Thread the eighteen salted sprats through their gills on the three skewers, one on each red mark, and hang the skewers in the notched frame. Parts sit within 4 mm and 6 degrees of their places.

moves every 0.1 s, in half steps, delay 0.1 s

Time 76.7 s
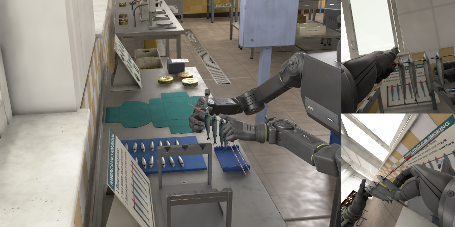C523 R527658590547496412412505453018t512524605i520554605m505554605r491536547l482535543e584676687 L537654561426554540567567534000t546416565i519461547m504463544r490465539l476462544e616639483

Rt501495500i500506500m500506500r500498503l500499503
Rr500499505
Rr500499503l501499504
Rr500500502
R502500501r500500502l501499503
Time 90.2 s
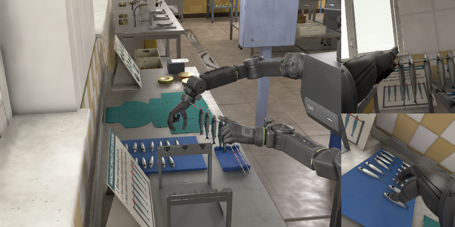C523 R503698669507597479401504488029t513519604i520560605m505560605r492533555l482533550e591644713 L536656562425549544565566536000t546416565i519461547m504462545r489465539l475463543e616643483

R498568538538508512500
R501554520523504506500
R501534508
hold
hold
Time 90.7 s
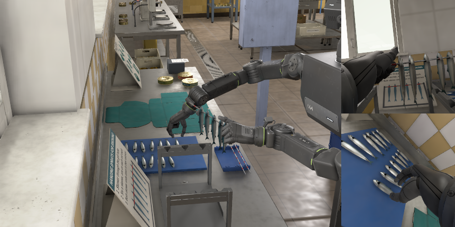C523 R501710676500600500400500493029t513519604i520560605m505560605r492533555l482533550e591649712 L536656562425550544565566536000t546416565i519461547m504462545r489465539l475463543e616643483

hold
hold
hold
R503510500t500502500m500499500
R501524498t500507499i500498500m500497499r500501499
R503538500499502502500t500501500i499500500m500499500r500501500
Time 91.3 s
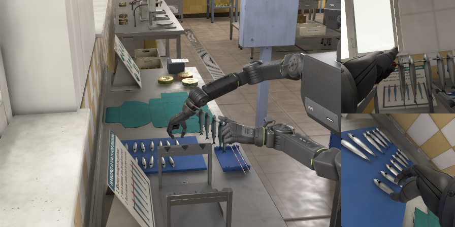C523 R501711676500600500400500493027t513520604i520560605m505559605r492533555l482533550e591649711 L536656562425549544565566536000t546416565i519461547m504462545r489465539l475463543e616643483

R502542501t500505499i500497499m500497499
R503536500t500498500i500499500m500500501r500500501
R502526501
hold
hold
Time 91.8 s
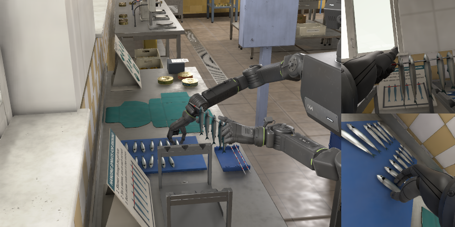C523 R501719677500600500400500494024t513522604i520558605m505558606r492534556l482533550e591654709 L536656562425550544565566536000t546416565i519461547m504462545r489465539l475463543e616643483

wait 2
Rt500503500i500496500m500494499
hold
Rt500503500i500496500
Rt500503500i500496500m500496500
Ri500496500m500496500
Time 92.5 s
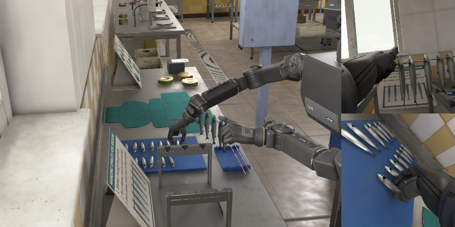C523 R501719677500600500400500494018t513523604i520554605m505553605r492534556l482533550e591654709 L536656562425550544565566536000t546416565i519461547m504462545r489465539l475463543e616643483

Rt500498500m500500501
Rt500504499i500499499m500499499r500500499
Rt501509498i499498499m500498498r500500498l500500499
Rt501513497i499497499m500496498r500500497l501500498
Ri499495499
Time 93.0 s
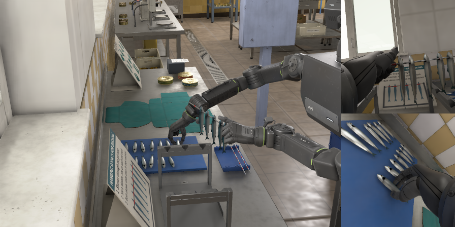C523 R501719677500600500400500494015t513524604i520552605m506551605r492534555l482533549e591654709 L536656562425549544565566536000t546416565i519461547m504462545r489465539l475463543e616643483

Ri499494498m499494498r500500498l501501498
Ri499493498r500500498l501500498
Rr500500498l500500498
Rt501511497r500500498l500500498
R504496498
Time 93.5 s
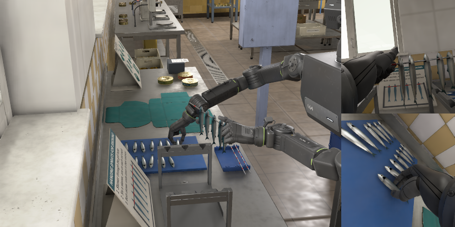C523 R501719677500600500400500494013t513526604i519552605m505550605r492534551l482533546e591654709 L536656562425549544565566536000t546416565i519461547m504462545r489465539l475463543e616643483

R504492498i500494498r500500498l500500498
R502476497
R502452497498500499500
R502426487492502494500r500501499l500501499
R504408473479502488500
R505402457463504479500
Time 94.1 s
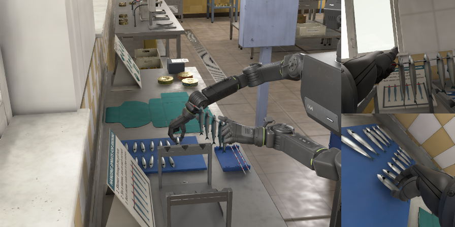C523 R501713676501600499400500494013t513525604i520552605m505550605r492534549l482533544e590651710 L536656562425549544565567536000t546416565i519461547m504462545r489465539l475463543e616643483

R505402445451502473500r499501499l500501500
R507408434439500469500
R506412429434498469500
R507414427430496471500
R506414429428492474500
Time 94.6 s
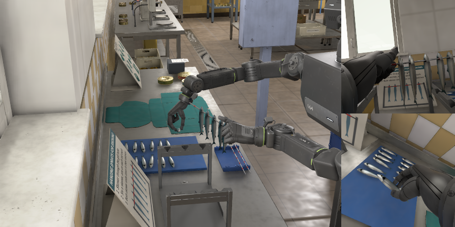C523 R502695665517593467401516493013t513525604i520552605m505550605r491535548l482535543e588648710 L536656562425549544565566536000t546416565i519461547m504462545r489465539l475463543e616643483

R508416430426490477500
R508420430425488482500
R508424432425486485500
R508426432425486489500
R508428432425486492500
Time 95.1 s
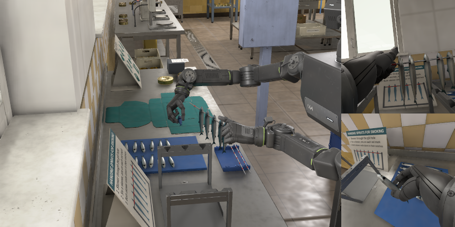C523 R504678650533563430406524476013t513525604i520552605m505550605r491535548l482535543e584653705 L536656562425550544565566536000t546416565i519461547m504462545r489465539l475463543e616643483

R508430432426486495500
R510434434426486497500
R511438432430488500500
R515448433440490502500
R520460433454494502500e499542460
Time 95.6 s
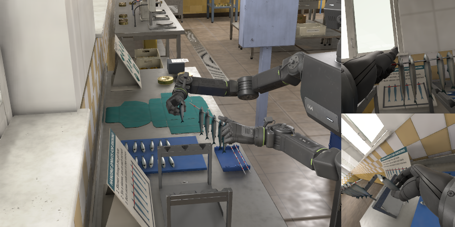C523 R505663636543521412410510458013t513525604i520552605m505550605r491535548l482535543e581664696 L536656562425550544565566536000t546416565i519461547m504462545r489465539l475463543e616643483

R522474440470496501500
R522486452
R518494467
hold
hold
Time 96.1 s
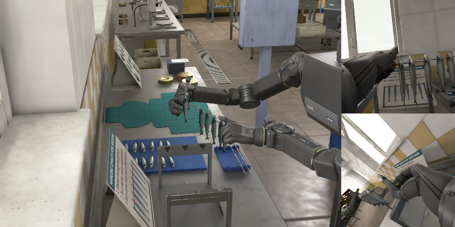C523 R509657625546502411411500454013t513525604i520552605m505550605r491535548l482535543e582670691 L536656562425549544565566536000t546416565i519461547m504462545r489465539l475463543e616643483

hold
hold
R508502503
R510506507
R514506505
R516506499
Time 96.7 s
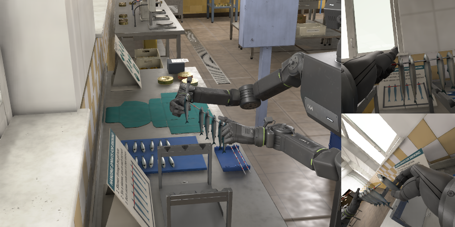C523 R510658624546502411411500454013t513525604i520552605m505550605r491535548l482535543e582671691 L536656562425549544565566536000t546416565i519461547m504462545r489465539l475463543e616643483

R515502493
R510500492
R507498493
R505498493
R507498490
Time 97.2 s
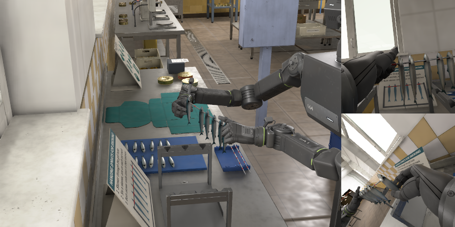C523 R511659624546502411411500454013t513525604i520552605m505550605r491535548l482535543e584672692 L536656562425549544565566536000t546416565i519461547m504462545r489465539l475463543e616643483

R511498484
R519498469498500499500
R525500457498502496500
R531502449
R532504447498504496500
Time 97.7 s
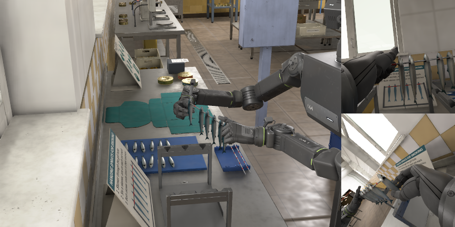C523 R513659620546501411411501454013t513525604i520552605m505550605r491535548l482535543e585673691 L536656562425549544565566536000t546416565i519461547m504462545r489465539l475463543e616643483

R525504457
R519502469
hold
hold
R504500498
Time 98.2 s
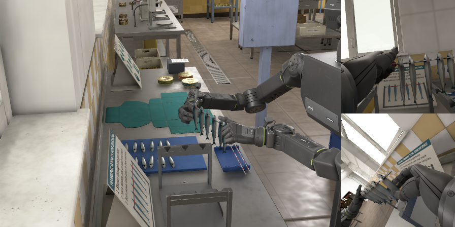C523 R518660612544500410410502456013t513525604i520552605m505550605r491535548l482535543e587675690 L536656562425549544565566536000t546416565i519461547m504462545r489465539l475463543e616643483

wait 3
Rt501506498i499497499m500497499
Rt499500500i500499500m500499500
Rt500499500i500501500m500501500
Rt500499500i500502500m500502500
Rt500499500i500503500m500503500
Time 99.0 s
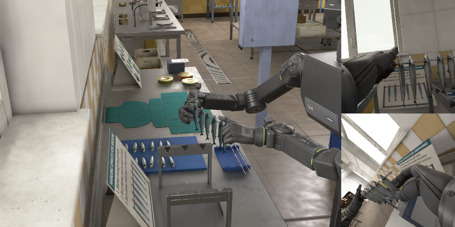C523 R518660612544500410410502456016t512523604i520552605m505551605r491535548l482535543e587676690 L536656562425550544565566536000t546416565i519461547m504462545r489465539l475463543e616643483

Rt500498500i500503500m500503500
Rt500495500i500505500m500507500r500500501l500500501
Rt500496500i500505500r501497503l501498503
Rr500499505l500498504
Rl500499502
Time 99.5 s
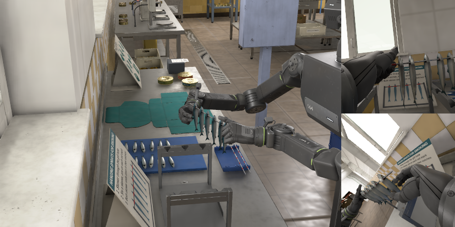C523 R518660612544500410410502456027t512519604i520558605m505558605r492534549l482534544e587676690 L536656562425550544565566536000t546416565i519461547m504462545r489465539l475463543e616643483

Rr500500503l500500501
R502500501r500500502l501500501
R498500510r500500502
R490502525r500500502l500500501
R480502542503500502500l500500501
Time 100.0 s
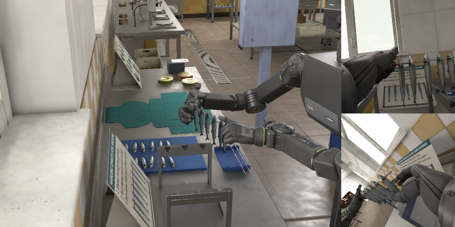C523 R517660612544500410410502456029t512519604i520560605m505560605r492534554l482533548e587676690 L536656562425550544565566536000t546416565i519461547m504462545r489465539l475463543e616643483

R470504557510502507500l500500501
R468504556522504513500l500500501 L501498498
R471504541537506524500l500500501 L495498494502502501500
R475502522549508532500 L481500482500506503500
R479500505558510536500l501500501e478440536 L464500465500510503500
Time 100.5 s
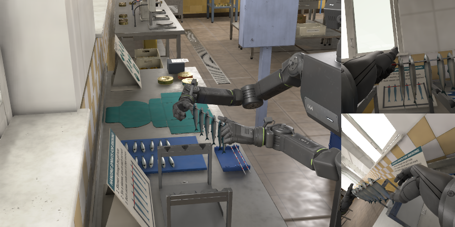C523 R511662622541515410409500458029t512519604i520560605m505560605r492534555l482533549e585671693 L535656562425549545565567536000t546416565i519461547m504462545r489465539l475463543e616642483

R483498496563512539500e478436536 L445502449500514503500
R484498491565512540500e480436532 L429502438502516501500
R485500490563512542500 L417502430502520501500
R485500490563512542500 L412504427500520500500e501496498
R485502490565512543500 L412504424499522502500e495516507
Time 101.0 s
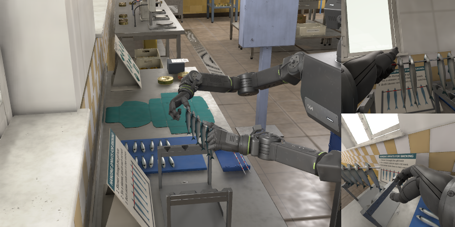C523 R507664621525560424407493463029t512519604i520560605m505560605r492534555l482533550e581660699 L522657552430548552568568529000t546416565i519461547m504462545r489465539l475463543e619641481

R486500488565512543500 L412504424499520502500e492546519
R486502488565512543500 L412504427499520502500l500500499e485576536
R486502488563512542500 L411504425500520500500
R486504488565512540500 L418512428500518500500
R486504488562512541500 L431524435497514498500
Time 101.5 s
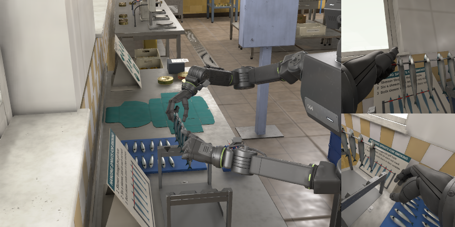C523 R503666620498591458408482465029t512519604i520560605m505560605r492534555l482533550e576653699 L504657538438548562571569517000t546416565i519461547m504462545r489465539l475463542e617649485

R489502488554510535500 L451538448492510497500
R492502490541508529500 L471550468486506495500
R497500493528506519500 L489558485480502493500
L498560496477500494500
L502554501477498494500
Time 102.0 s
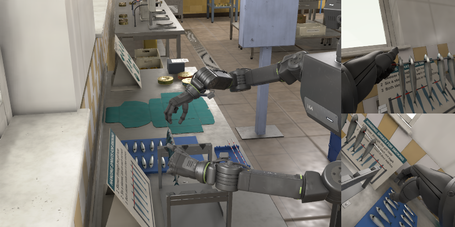C523 R500667619477597488410475464029t512519604i520560605m505560605r492534555l482533550e571653694 L496666530444555561574567507000t546416565i519461547m504462545r489465539l475463542e611659495

R502498501 L502542501482498495500
L502526501
hold
L504506501
hold
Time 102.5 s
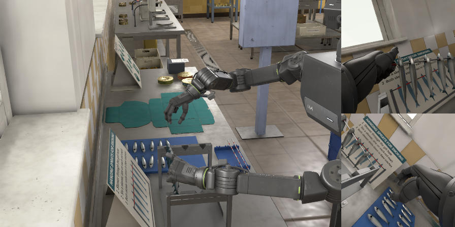C523 R500667619476597490411474464029t512519604i520560605m505560605r492534555l482533550e570653693 L495673530445563555575566501000t546416565i519461547m504462545r489465539l475463542e610659496

hold
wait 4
Rt500496501i499505501m500496498
Rt500487502i497515502m499485488
Rt500478500i495521500m500477471
Rt501477498i494521498m500484468
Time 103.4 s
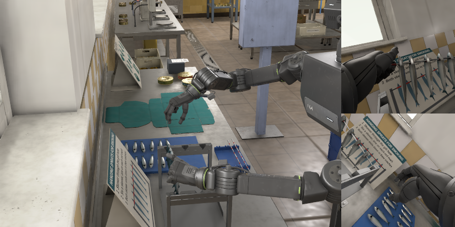C523 R500667619476597490411474464034t512513606i519567607m505553601r492534555l482533550e570653693 L495674530445563555575566501000t546416565i519461547m504462545r489465539l475463542e610659496

Rt501484497i495514497m501493473
Rm501498488
Ri499502499m500499495
Rm500500497
Rt500499500
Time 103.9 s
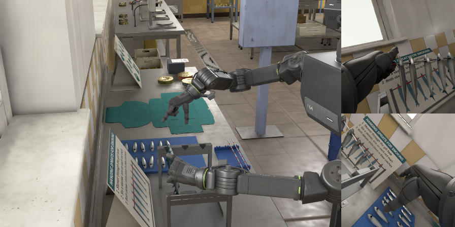C523 R500667619476597490411474464059t513490603i513588604m505536565r492534555l482533550e570653693 L495674530445563555575566501000t546416565i519461547m504462545r489465539l475463542e610659496

Rt500508501i500497501
Rt500514501i500492500 L502500501
Rt500515501i500488500 L502506501
Rt500512500i500490499 L503512502501500498500
Rt500513500i500489500 L503518502
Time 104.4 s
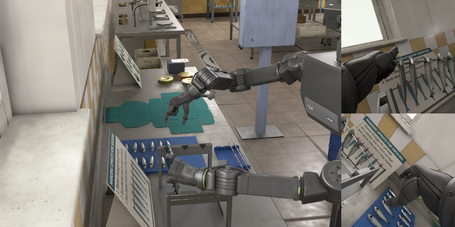C523 R500667619476597490411474464037t513506605i513574605m505536563r492534555l482533550e570653693 L495675531445563555576565501000t546416565i519461547m504462545r489465539l475463542e610660496

R502498497t500513500i500487500 L503520502
R501498491t500512500i500487500 L503520502
R502496472498502499500t500509500i500488500 L503518502501498498500
R504494449496506499500t500508500i500495500 L504516501500498497500
R503492422494510498500t500503500i500495500e460510438 L504510501496498495500
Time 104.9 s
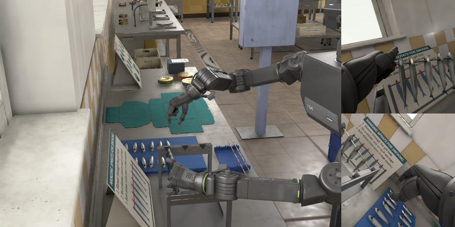C523 R499667617476597490410474464013t513521605i513557605m505536563r492534555l482533550e570654692 L495679531446563555576565501000t546416565i519461547m504462545r489465539l475463542e610662498

R504488400492512497500i500498500e448492427 L506506499493498493500
R505486389491512499500t500503499i500494499m500500499e442472423 L506502499490500490500
R506486383491512499500t500502500i500498500m500501500e441458420 L506502499489500488500
R506486383490512498500t500504499i500496499e444448419 L504502501489500488500
R505486384490514498500t499500500i500501500e446440413 L504500501489498488500
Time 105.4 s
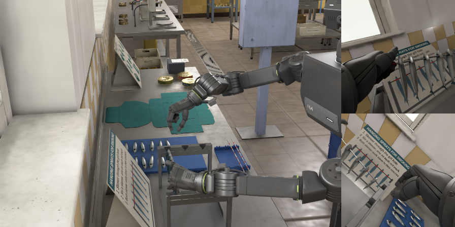C523 R500665594477596486407474474006t513526604i513552605m505537562r492534555l482533550e558650675 L496681531450570551580559498000t546416565i519461547m504462545r489465539l475463542e609655494

R504486383490514498500e451434410 L506500502489498488500
R504484383490514500500e457432404 L506500499489498488500
R504484383490512500500e465430400 L506500499491498489500
R505484384488512499500e473428396
R505486384490512498500e481424391 L506498499
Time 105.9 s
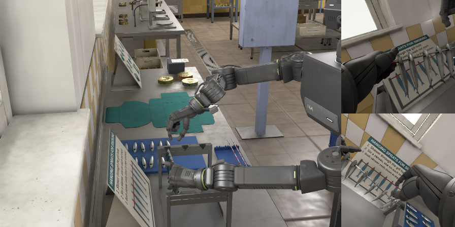C523 R500663572477596482405474483007t512526604i513553605m505537563r492534555l482533550e551639660 L496681531454576546585553496000t546416565i519461547m504462545r489465539l475463542e607647492

R506488387490512498500e490436385 L506498499497500498500
R506492397491510499500e498458391
R506496407493508500500e505482401
R508506422
R509512435 L502496504
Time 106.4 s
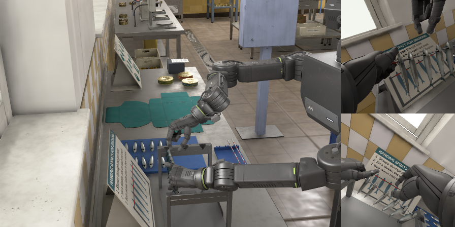C523 R500662551477595478404475492007t512525604i513553605m505537563r492534555l482533550e548628640 L497682530455578545585552495000t546416565i519461547m504462545r489465539l475463542e606644491

R509514445
R509516452
R509514462
R508510474
R505504486
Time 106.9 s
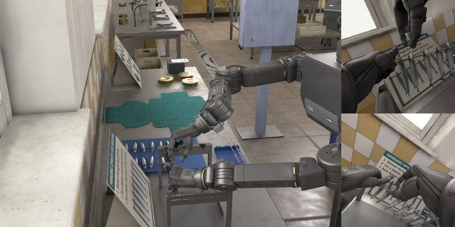C523 R502665540477595478403475493007t512525604i513553605m505537563r492534555l482533550e551629628 L497681530455578545585552495000t546416565i519461547m504462545r489465539l475463542e606644491

hold
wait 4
R502498504
R503498507 L503496507
L503496509
hold
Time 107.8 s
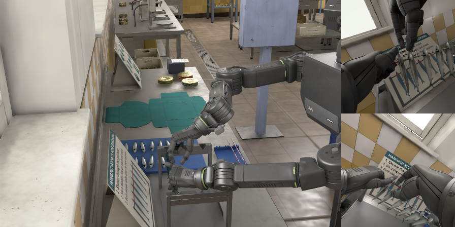C523 R502665539477595478404475493007t512525604i513553605m505537563r492534555l482533550e551630626 L497681530455578545585552495000t546416565i519461547m504462545r489465539l475463542e606644491

R501498506
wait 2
L502498504
R502500504
R499506502
R498512499500502500500
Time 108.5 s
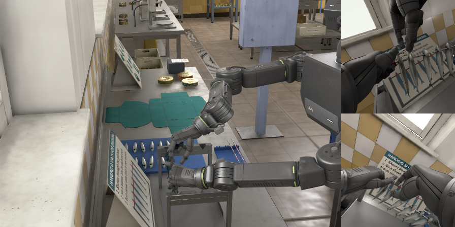C523 R502665539477595478404475493007t512525604i513553605m505537563r492534555l482533550e551630626 L497681531455578545585552495000t546416565i519461547m504463545r489465539l475463542e606643491

R495522497
R493528495502502501500
R493532495
R495532497
R495528497
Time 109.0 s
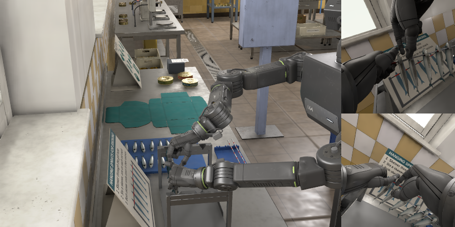C523 R500670538477595479403475493007t512525604i513553605m505537563r492534555l482533550e552632624 L497681531455578545585552495000t546416565i519461547m504463545r489465539l475463542e606643491

R496522499
hold
hold
hold
hold
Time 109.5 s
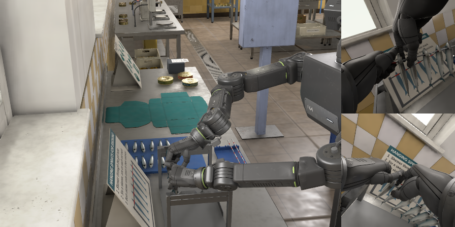C523 R499674537476595479404474494007t512525604i513553605m505537563r492534555l482533550e553635622 L497682531455578545585552495000t544416565i519461547m504463545r489465539l475463542e606643491

Rt501501500i500499500
Rt500504500i500497500
hold
Rt500504500i500496500
R503498502t500504500i500496500
Rt500504500i500496500
